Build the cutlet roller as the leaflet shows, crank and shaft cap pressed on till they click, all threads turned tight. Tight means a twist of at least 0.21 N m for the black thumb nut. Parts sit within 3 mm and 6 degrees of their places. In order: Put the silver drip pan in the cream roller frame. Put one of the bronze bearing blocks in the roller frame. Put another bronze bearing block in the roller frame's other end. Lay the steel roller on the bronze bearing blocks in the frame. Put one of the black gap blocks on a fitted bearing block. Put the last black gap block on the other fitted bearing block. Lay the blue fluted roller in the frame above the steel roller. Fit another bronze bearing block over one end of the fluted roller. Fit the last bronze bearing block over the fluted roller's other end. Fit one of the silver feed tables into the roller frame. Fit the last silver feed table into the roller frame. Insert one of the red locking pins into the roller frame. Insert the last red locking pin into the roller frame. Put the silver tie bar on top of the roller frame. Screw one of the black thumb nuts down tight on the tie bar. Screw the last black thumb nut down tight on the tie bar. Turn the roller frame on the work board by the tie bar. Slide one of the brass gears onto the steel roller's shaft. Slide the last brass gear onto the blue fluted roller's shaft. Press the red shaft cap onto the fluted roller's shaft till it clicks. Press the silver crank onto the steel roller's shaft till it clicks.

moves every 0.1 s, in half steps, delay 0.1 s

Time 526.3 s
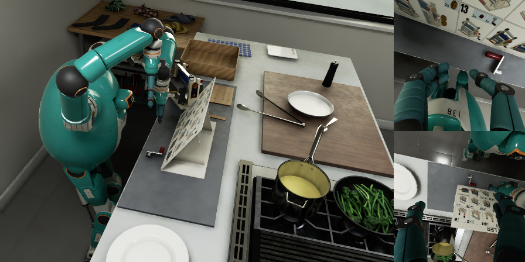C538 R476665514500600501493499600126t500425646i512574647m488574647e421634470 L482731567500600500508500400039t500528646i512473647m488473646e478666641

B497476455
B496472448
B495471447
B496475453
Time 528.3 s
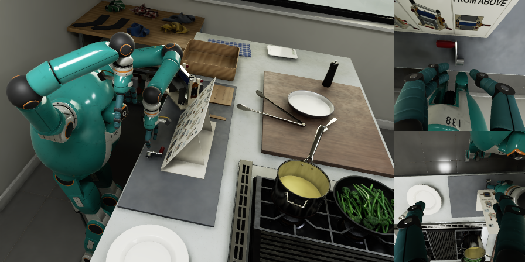C538 R458665481500600501516499599126t500425646i512574647m488574647e395634451 L475739531500600500485500401039t500528646i512473647m488473646e490669603

L498538499500502500500
L497524501
hold
L500504500
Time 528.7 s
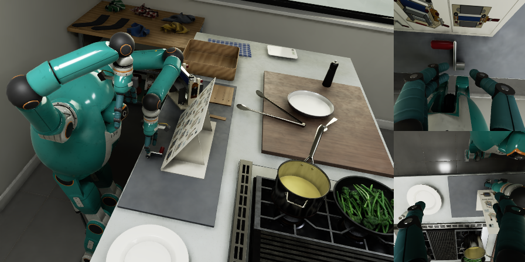C538 R458665481501600501516499599126t500425646i512574647m488574647e395634451 L475746531500600500484500401039t500528646i512473647m488473646e492674602

hold
hold
hold
L500504500
L500508500
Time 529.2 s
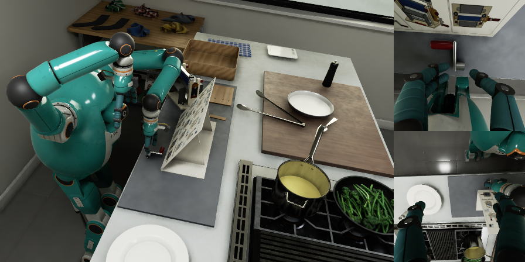C538 R458665481500600501516499599126t500425646i512574647m488574647e395634451 L475746531500600500484500401039t500528646i512473647m488473646e492674602

L498516499502498501500
L498522499
L500526500503498499500
L500528500504498500500
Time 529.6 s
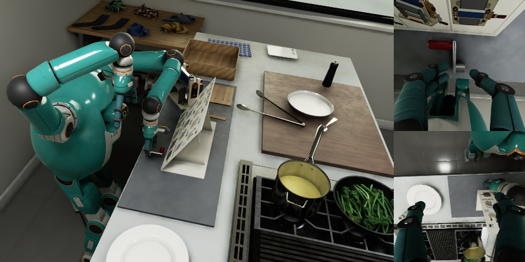C538 R458665481500600501516499599126t500425646i512574647m488574647e395634451 L475750531500600501485501401039t500528646i512473647m488473646e492676601

L500528500504498500500
L500524500
L500518500
L500512500502498501500
